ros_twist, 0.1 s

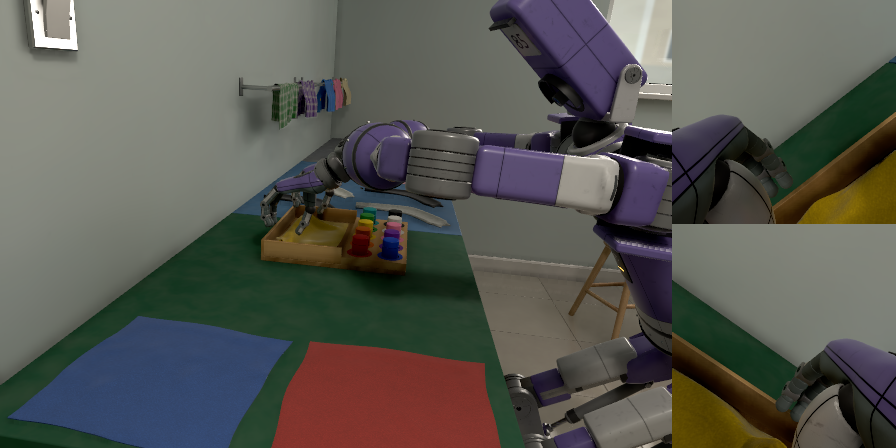R 690 -234 60, 22 -1 -97, 97 -1 22, 46, tips 15 16 124, 21 77 126, 4 77 125, -13 77 122. L 700 -41 68, 23 -1 -97, -97 9 -23, 45, tips 15 -16 124, 21 -76 126, 4 -77 125, -13 -77 122. Base. Camera 460 949 385, 13 -95 -29, -99 -15 6

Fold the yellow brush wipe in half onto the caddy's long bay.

right_twist: {linear: {x: -0.005, y: -0.003, z: 0.080}, angular: {x: 0.00, y: 0.15, z: 0.00}}
right_gripper: {position: 0.046}
right_thumb: {thumb_x: 0.000, thumb_y: 0.000, thumb_z: 0.000}
right_index: {index_x: 0.000, index_y: 0.000, index_z: 0.000}
right_middle: {middle_x: 0.000, middle_y: 0.000, middle_z: 0.000}
right_ring: {ring_x: 0.000, ring_y: 0.000, ring_z: 0.000}
left_twist: {linear: {x: -0.006, y: 0.000, z: 0.082}, angular: {x: -0.02, y: 0.15, z: 0.00}}
left_gripper: {position: 0.045}
left_thumb: {thumb_x: 0.000, thumb_y: 0.000, thumb_z: 0.000}
left_index: {index_x: 0.000, index_y: 0.000, index_z: 0.000}
left_middle: {middle_x: 0.000, middle_y: 0.000, middle_z: 0.000}
left_ring: {ring_x: 0.000, ring_y: 0.000, ring_z: 0.000}
cmd_vel: {linear: {x: 0.000, y: 0.000}, angular: {z: 0.00}}
